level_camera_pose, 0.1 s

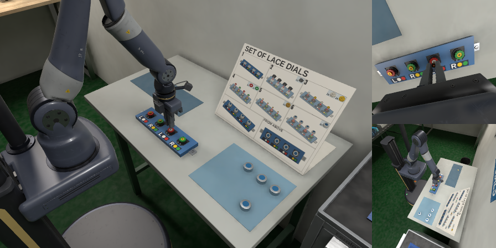R -101 650 759, 0 100 1, 65 1 -76, 11. Base. Camera 710, -4 65 76, 100 6 0
R475662440500600501565501424011 B500500500

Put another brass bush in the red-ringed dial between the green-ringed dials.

R475663440500600501565500424009
